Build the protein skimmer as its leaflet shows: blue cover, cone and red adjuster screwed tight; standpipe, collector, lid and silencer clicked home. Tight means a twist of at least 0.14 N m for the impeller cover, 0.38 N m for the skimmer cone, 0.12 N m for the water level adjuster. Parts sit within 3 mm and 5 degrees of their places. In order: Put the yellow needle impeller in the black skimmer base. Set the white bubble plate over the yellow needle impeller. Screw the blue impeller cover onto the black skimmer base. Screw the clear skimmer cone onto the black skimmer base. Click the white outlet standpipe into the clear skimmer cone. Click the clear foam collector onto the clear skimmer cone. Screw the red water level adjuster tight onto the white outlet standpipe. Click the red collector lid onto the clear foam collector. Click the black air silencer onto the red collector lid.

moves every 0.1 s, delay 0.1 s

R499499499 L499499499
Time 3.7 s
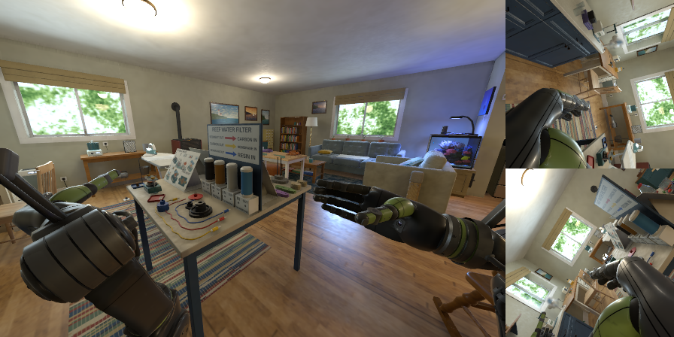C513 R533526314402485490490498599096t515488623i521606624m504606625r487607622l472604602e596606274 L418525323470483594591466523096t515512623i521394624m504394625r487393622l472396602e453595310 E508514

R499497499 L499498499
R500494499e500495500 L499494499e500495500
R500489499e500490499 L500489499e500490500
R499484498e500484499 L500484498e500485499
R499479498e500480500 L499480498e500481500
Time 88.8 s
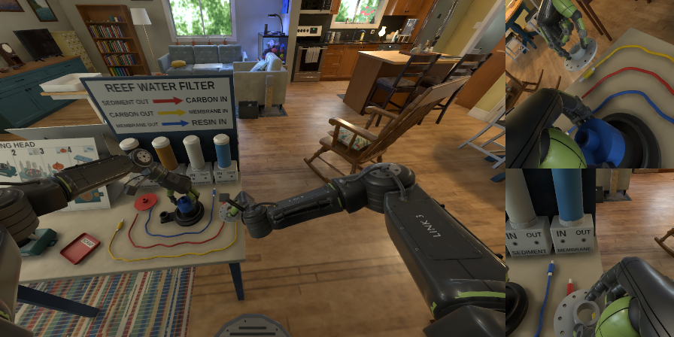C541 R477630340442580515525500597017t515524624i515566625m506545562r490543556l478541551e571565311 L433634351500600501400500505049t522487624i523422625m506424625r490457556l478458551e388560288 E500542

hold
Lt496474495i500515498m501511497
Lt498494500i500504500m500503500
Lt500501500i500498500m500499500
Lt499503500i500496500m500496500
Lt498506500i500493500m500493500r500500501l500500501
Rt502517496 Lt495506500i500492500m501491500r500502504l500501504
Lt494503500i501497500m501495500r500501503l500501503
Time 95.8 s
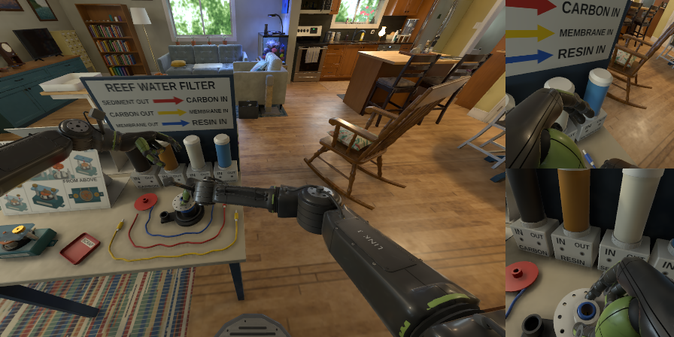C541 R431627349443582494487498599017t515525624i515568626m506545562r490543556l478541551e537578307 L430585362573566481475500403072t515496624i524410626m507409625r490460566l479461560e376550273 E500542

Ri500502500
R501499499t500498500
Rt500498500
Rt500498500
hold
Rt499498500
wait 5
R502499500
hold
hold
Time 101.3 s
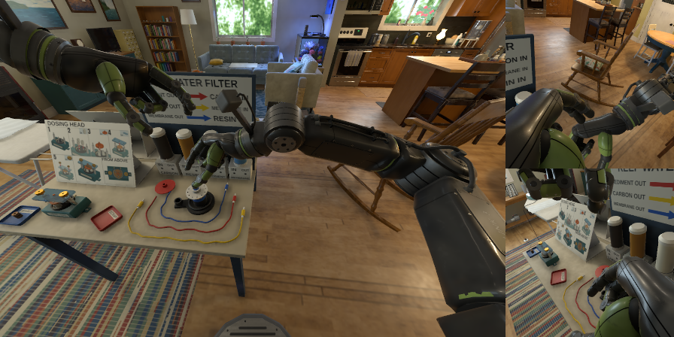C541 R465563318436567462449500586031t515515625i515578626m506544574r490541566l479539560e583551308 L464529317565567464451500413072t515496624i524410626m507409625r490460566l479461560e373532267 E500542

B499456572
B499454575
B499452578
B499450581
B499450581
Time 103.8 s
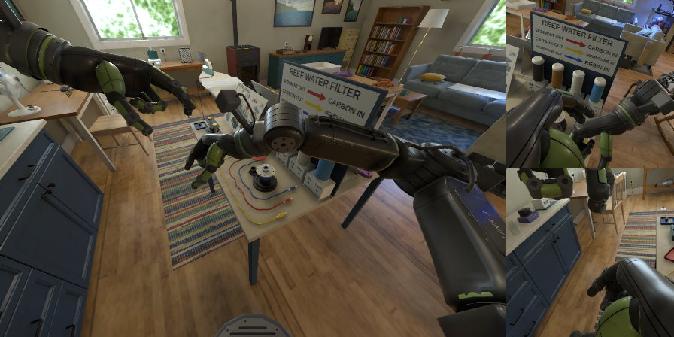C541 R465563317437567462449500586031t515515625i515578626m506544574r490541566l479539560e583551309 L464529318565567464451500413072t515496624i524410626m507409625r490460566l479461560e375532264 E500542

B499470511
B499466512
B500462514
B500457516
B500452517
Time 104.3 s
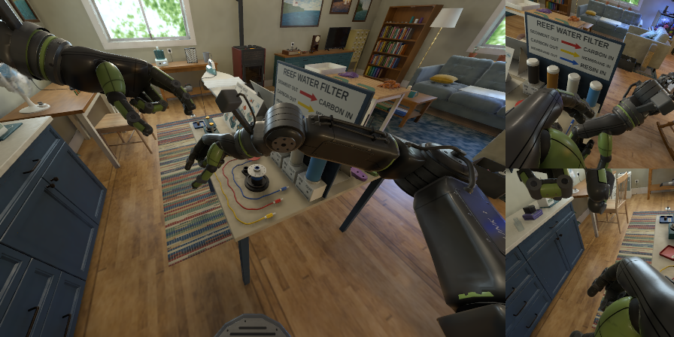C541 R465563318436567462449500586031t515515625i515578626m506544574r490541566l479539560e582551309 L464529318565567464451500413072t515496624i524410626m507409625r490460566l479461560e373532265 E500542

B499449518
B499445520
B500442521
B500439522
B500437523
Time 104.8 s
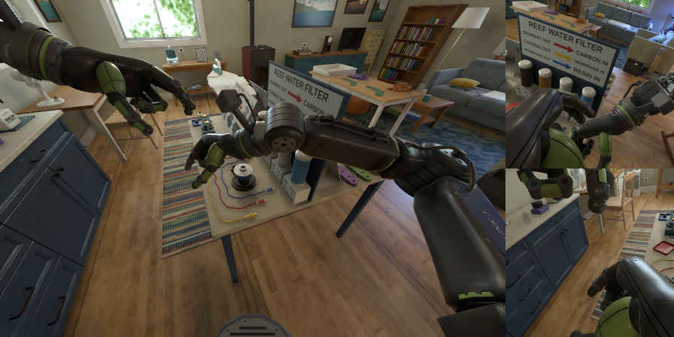C541 R465563318436567462449500586031t515515625i515578626m506544574r490541566l479539560e580551309 L464529318565567464451500413072t515496624i524410626m507409625r490460566l479461560e371532265 E500542

B500435524
B500432525
B500430526
B500429526
B500429526
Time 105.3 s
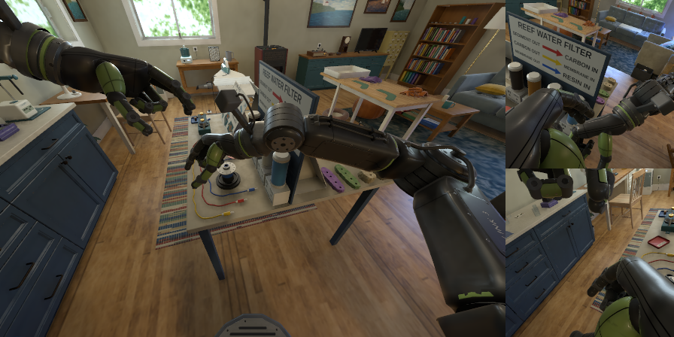C541 R465563318436567462449500586031t515515625i515578626m506544574r490541566l479539560e580551309 L464529318565567464451500413072t515496624i524410626m507409625r490460566l479461560e371532265 E500542

B500429526
B500429526
B500429526
B500430525
B500432525
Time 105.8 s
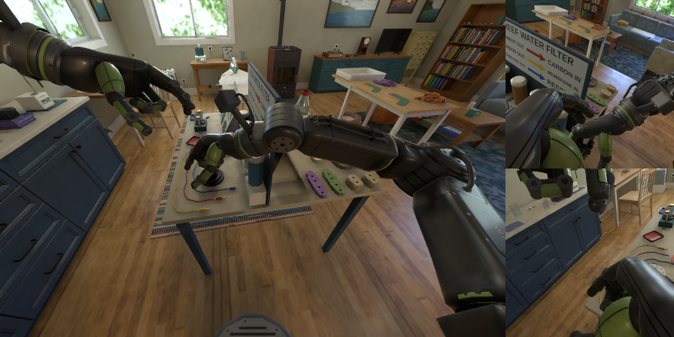C541 R464563318436567462449500586031t515515625i515578626m506544574r490541566l479539560e579551309 L463529318565567464451500413072t515496624i524410626m507409625r490460566l479461560e371532265 E500542

B500433524
B500435523
B499438523
B499442522
B500445520
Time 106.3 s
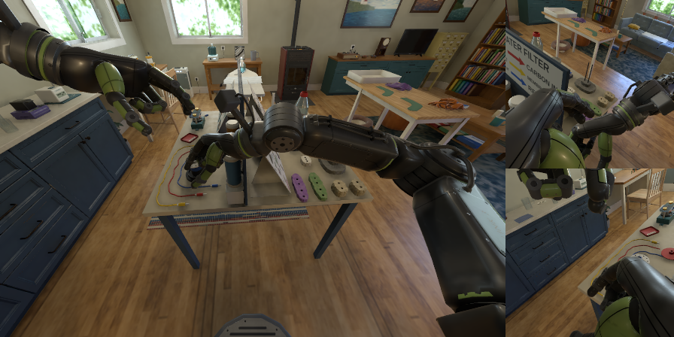C541 R464563318436567462449500586031t515515625i515578626m506544574r490541566l479539560e579551309 L463529318565567464451500413072t515496624i524410626m507409625r490460566l479461560e370532265 E500542

B500448519
B500451518
B499455516
B499459514
B500464513
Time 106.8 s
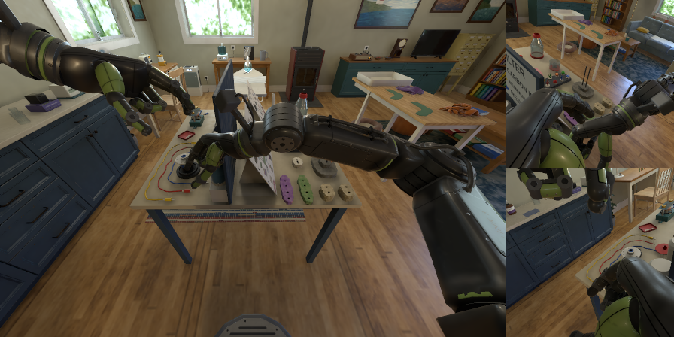C541 R464563318436567462449500586031t515515625i515578626m506544574r490541566l479539560e580551309 L463529318565567463451500413072t515496624i524410626m507409625r490460566l479461560e371532264 E500542

B500469512
B500475510
B500479508
B500484505
B499490503
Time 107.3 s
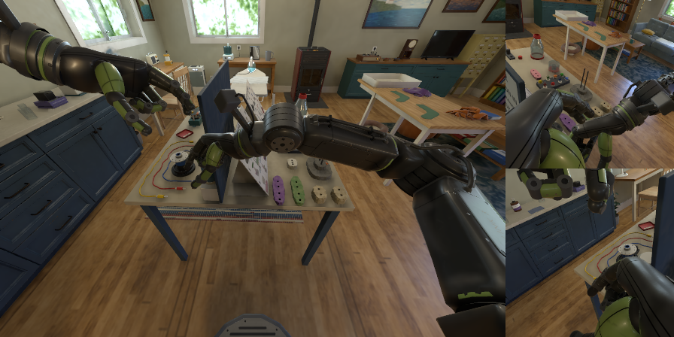C541 R464563318436567462449500586031t515515625i515578626m506544574r490541566l479539560e581551309 L463529318565567464451500413072t515496624i524410626m507409625r490460566l479461560e373532264 E500542

B499496502
B500498501
B502495500
B504490500
B506485501
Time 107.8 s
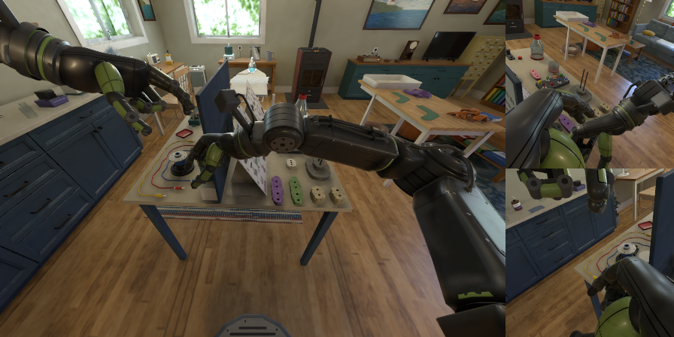C541 R465563318437568462449500586031t515515625i515578626m506544574r490541566l479539560e583551310 L463529318565566464451501413072t515496624i524410626m507409625r490460566l479461560e375532264 E500542

B508481501
B509476501
B511472501
B513468502
B514464502
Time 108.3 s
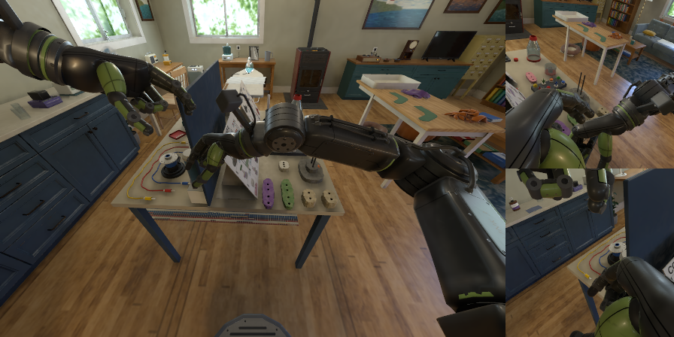C541 R465563318436567462449500586031t515515625i515578626m506544574r490541566l479539560e581551309 L464529318565567464451500413072t515496624i524410626m507409625r490460566l479461560e373532264 E500542

B515459502
B517456502
B519453502
B520449502
B521446502
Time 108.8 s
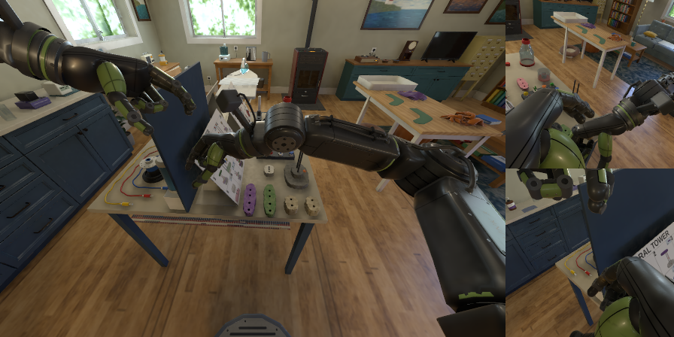C541 R465563318436567462449500586031t515515625i515578626m506544574r490541566l479539560e581551308 L464529318565567464451500413072t515496624i524410626m507409625r490460566l479461560e372532263 E500542

B522443502
B523440503
B524439503
B525437503
B525435503
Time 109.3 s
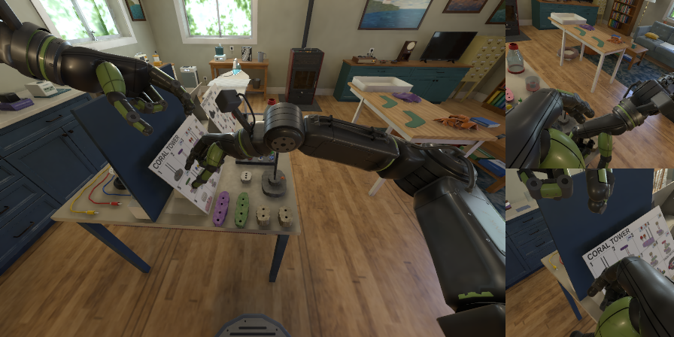C541 R465563318436567462449500586031t515515625i515578626m506544574r490541566l479539560e580551308 L464529318565567464451500413072t515496624i524410626m507409625r490460566l479461560e371532263 E500542

B526433503
B527432503
B527432503
B527431503
B527430503
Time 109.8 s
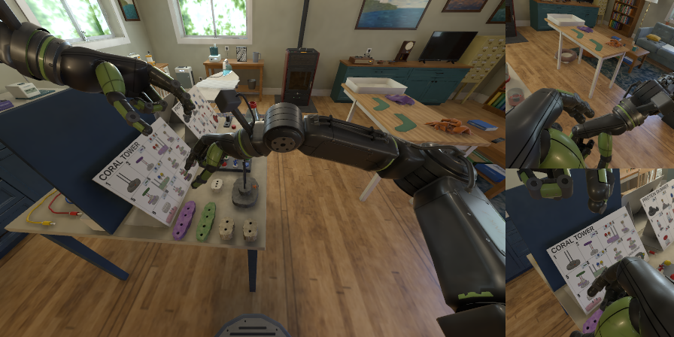C541 R465563318436567462449500586031t515515625i515578626m506544574r490541566l479539560e579551308 L464529318565567464451500413072t515496624i524410626m507409625r490460566l479461560e370532262 E500542

B527431503
B527431503
B527432503
B527433504
B525435503
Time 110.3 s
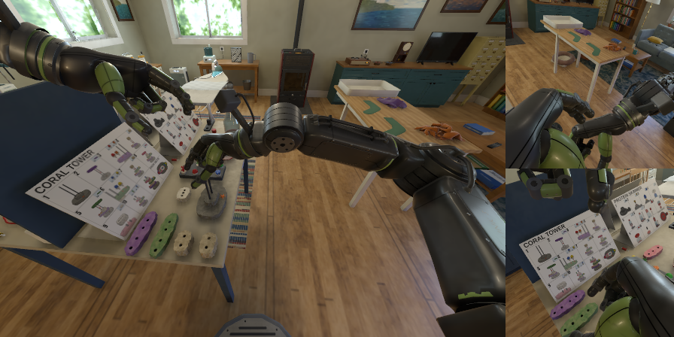C541 R464563317436567462449500586031t515515625i515578626m506544574r490541566l479539560e579551308 L463529317565567464451500413072t515496624i524410626m507409625r490460566l479461560e370532262 E500542

B525436503
B524438503
B523441503
B522442502
B521445502
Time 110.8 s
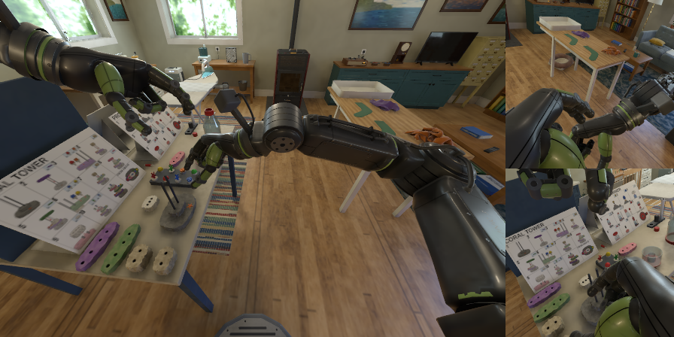C541 R464563317436567462449500586031t515515625i515578626m506544574r490541566l479539560e579551308 L463529317565567464451500413072t515496624i524410626m507409625r490460566l479461560e370532262 E500542

B520449503
B519453503
B518455502
B516459501
B514463501
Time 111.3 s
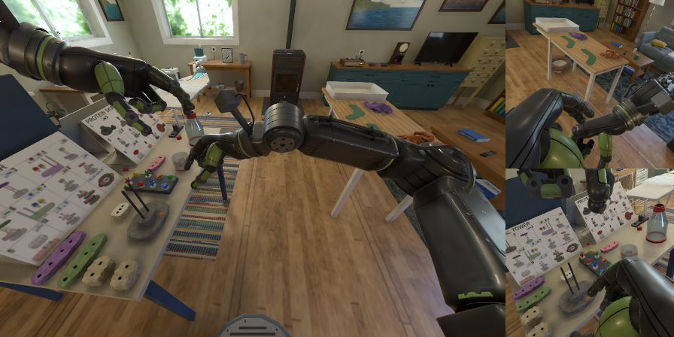C541 R464563317436567462449500586031t515515625i515578626m506544574r490541566l479539560e580551308 L463529317565567464451500413072t515496624i524410626m507409625r490460566l479461560e371532263 E500542

B512468502
B511472502
B510476501
B508480501
B506485501
